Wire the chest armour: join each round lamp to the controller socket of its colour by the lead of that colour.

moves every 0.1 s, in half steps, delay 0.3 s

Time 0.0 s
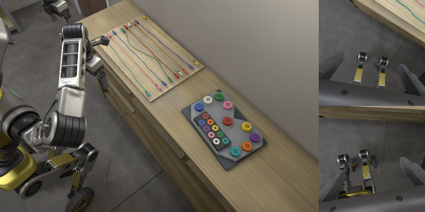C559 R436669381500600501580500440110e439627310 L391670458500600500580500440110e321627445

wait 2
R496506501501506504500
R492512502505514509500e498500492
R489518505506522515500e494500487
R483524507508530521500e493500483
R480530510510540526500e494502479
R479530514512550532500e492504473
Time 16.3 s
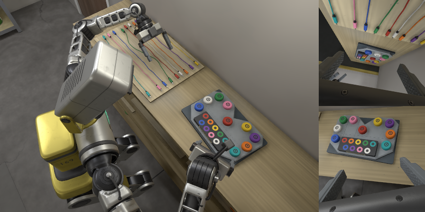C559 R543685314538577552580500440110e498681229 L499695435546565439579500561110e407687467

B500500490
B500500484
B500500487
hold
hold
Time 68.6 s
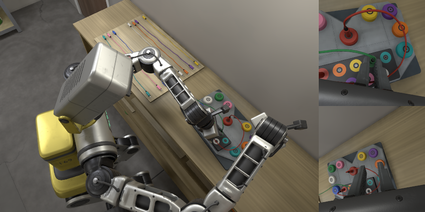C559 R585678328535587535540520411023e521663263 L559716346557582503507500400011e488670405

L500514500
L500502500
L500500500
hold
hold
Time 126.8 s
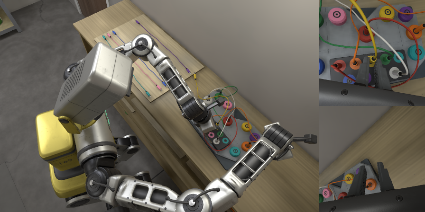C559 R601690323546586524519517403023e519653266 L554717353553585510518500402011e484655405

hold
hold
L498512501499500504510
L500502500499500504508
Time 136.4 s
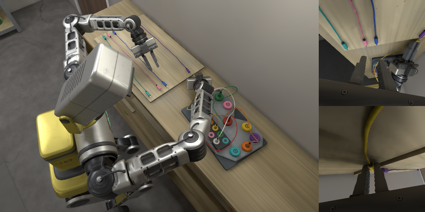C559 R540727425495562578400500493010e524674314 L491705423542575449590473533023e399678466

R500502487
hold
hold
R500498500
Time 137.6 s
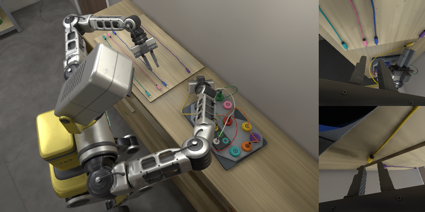C559 R540723419495562578400500493023e525670309 L491705423542575449590473533023e399678466

R491508511501540502500
R499516504499544502500
R508516500500540500500
R513508496499532498500
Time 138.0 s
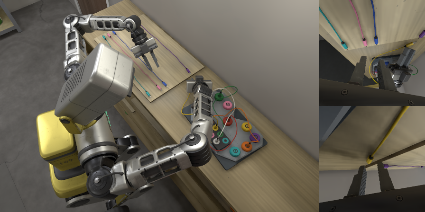C559 R539724421507562578400500508023e520657315 L491705423542575449590473533023e399677466

R510508497500518500500
R504506499
R500506500
R500502500500500500476
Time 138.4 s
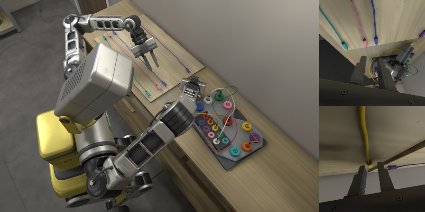C559 R540726421526562574406500533023e506645329 L491705423542575449590473533023e399677466

hold
hold
hold
R498500501
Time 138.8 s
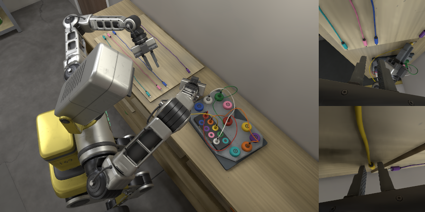C559 R541727421527562574406499535010e506646329 L491705423542575449590473533023e399677466

hold
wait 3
R502484499498498499500 L504498499
R503466497497494497500 L508496500
R507454496493484492500 L512494499
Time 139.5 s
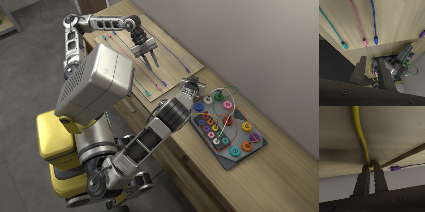C559 R541727421527562574406499535010e506646329 L491705423542575449590473533023e399678466

R513454494488470487500 L513490496498500501500
R521452492486460481500 L515488495496498499500
R525452486485454477500 L517488495492496500500
R528452481484450475500 L514494492490494501500
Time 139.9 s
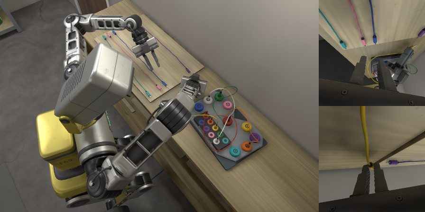C559 R542720420523564573404505526010e509644323 L493704423542575449590473533023e401676467

R533454478484450475500 L510500491490494501500
R535458471484452473500 L508504491490494501500
R532462468486452473500 L506508492490494501500
R531466464488450472500 L504508493490494501500
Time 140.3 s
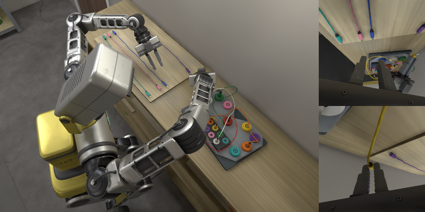C559 R547709417510570571403523491010e519653312 L496702422543572446589475538023e403676467

R532472461487450470500 L505508494489494499500
R533474457487452469500 L505508494489496499500
R531478455488452468500 L507508494490496501500
R531480451490454467500 L507508496490494501500
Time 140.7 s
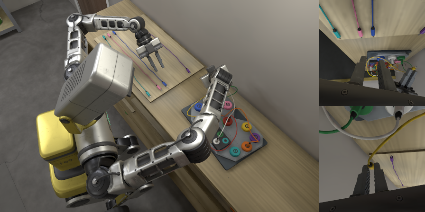C559 R555701410499576565419538455010e522657310 L497703420545568443587479544023e403677467

R531484449490454465500 L507508496490494501500
R530484445489456464500e501486481 L507508496490494501500
R531486443491458461500e502480472 L508508498488494501500
R532488440491458461500 L507508496488494501500
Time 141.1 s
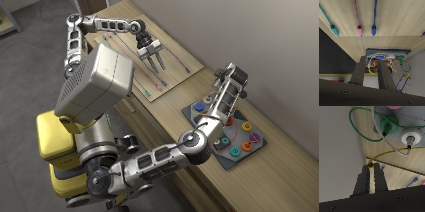C559 R562697400497581558450549429010e522658308 L499705419547564439586483548023e402678467

R534492438488460460500 L507508496490496503500
R533494434488464458500 L508508498490496503500
R534496432489466455500 L506510498490494501500
R536500431486468454500e498482436 L503512497490494501500
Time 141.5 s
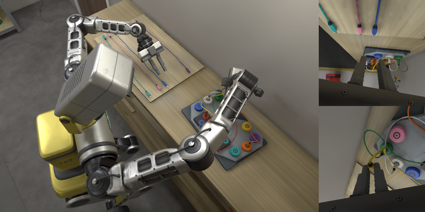C559 R568694387503585552490552415010e523655301 L500707418549559436584488553023e403678467

R538502430484470453500e494482437 L503512497490494503500
R542508429482474453500e493488440 L506514498490494503500
R544518431480478454500e492496444 L506518498490494503500
R543530441478480454500e493498456 L504518499490496501500
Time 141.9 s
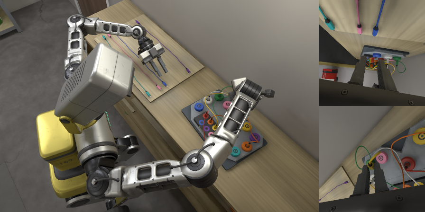C559 R576693373520586546528540413010e523651287 L502709417551555434582493557023e402678467

R538540453479484458500 L501518498492498500500
R528550469483488470500 L502518499496498501500
R517556480488492481500 L502516499
R509550489 L500512500
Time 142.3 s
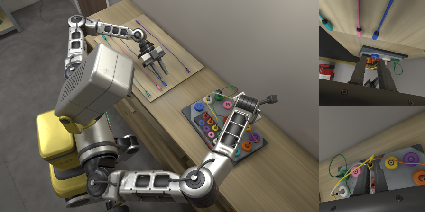C559 R585698359542582539552513416010e521651277 L502712417552551432580499560023e403680467

R505534494 L500508500
R502516499500500500500
R500506500
hold
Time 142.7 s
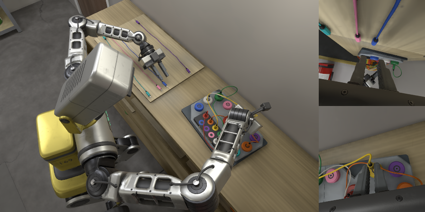C559 R589709355550579535557500418010e522654276 L503716417553550431579500561023e403680467

hold
R498506501
R498514499
R498516499
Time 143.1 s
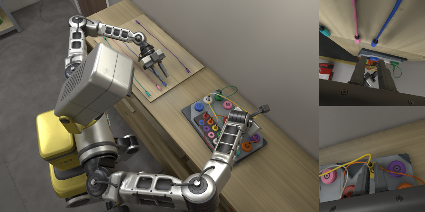C559 R589710355551579535557500418010e522654276 L503716417553551432579500561023e403680467

R498512499
Re499494502
hold
R501498502
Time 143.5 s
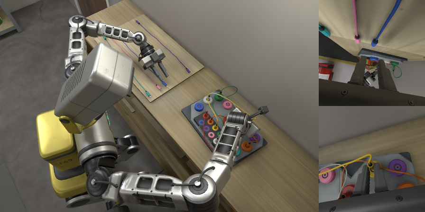C559 R588712355550579535557500418010e523655275 L503716417552551432579500561023e403680467

hold
R500500500499500498500 L499502498
R500502500498500492500 L499510498
R500504500497500488500e499502498 L498522499
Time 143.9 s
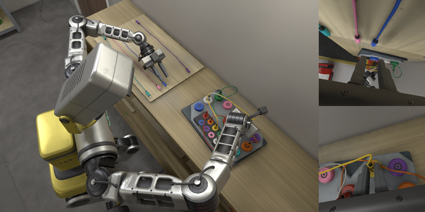C559 R588713355550579535557500418010e523655276 L503716417553551432579500561023e403680467

R499504502497500488500 L498530499
R498504501497500490500e503508495 L499534498
R498504501498500494500 L500528500
R500506500 L500522500
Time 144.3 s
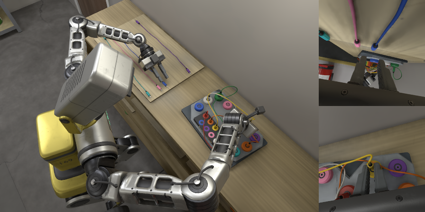C559 R588714355556576534557495418010e522655276 L502720417552550431579500561023e403681467

R500508500 L500514500
R502510499501500502500 L500508500
R504510499503500510500
R504506501504500513500 L501500502500498500476
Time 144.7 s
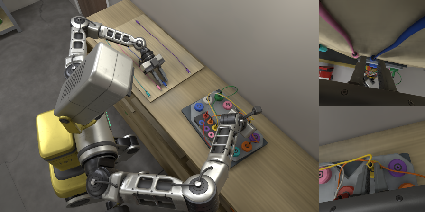C559 R588714355558574533556493418010e523655275 L502725416552550431580500561023e404681467

R502506499503500512500
R502508499502500508500
R502514499
R500520500
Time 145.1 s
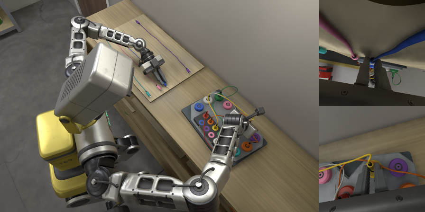C559 R588715355553578535557498418010e523657275 L502725417553550432579500561010e404681467

R500526500
R500528500
R500536500 L502502499
R500542500497500505500
